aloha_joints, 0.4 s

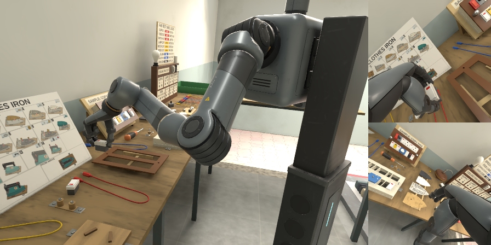R joints 8 40 0 121 45 -84 5, 540 -302 231, -2 0 -100, 94 34 -2, 96, tips 17 -13 122, 29 106 123, 6 107 125, -18 107 121. L joints -21 44 4 122 17 -70 47, 443 457 131, 0 0 -100, -86 -51 0, 40, tips 16 -14 124, 26 -71 125, 6 -70 125, -13 -42 57. Torso joints 760. Base. Camera -320 778 463, 70 -65 -30, -67 -74 6
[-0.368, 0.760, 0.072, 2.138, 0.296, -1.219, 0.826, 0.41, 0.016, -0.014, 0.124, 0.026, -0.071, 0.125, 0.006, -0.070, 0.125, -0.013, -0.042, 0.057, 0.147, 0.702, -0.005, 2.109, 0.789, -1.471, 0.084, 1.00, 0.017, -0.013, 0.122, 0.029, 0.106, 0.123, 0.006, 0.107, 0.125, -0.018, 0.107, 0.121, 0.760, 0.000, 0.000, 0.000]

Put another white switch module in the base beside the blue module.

[-0.140, 0.667, -0.206, 2.135, 0.089, -1.411, 0.991, 0.26, 0.018, -0.035, 0.121, 0.025, -0.061, 0.123, 0.006, -0.060, 0.122, -0.013, -0.042, 0.057, 0.147, 0.702, -0.003, 2.110, 0.790, -1.471, 0.084, 1.00, 0.017, -0.013, 0.122, 0.029, 0.106, 0.124, 0.006, 0.106, 0.125, -0.018, 0.107, 0.121, 0.760, 0.000, 0.000, 0.000]
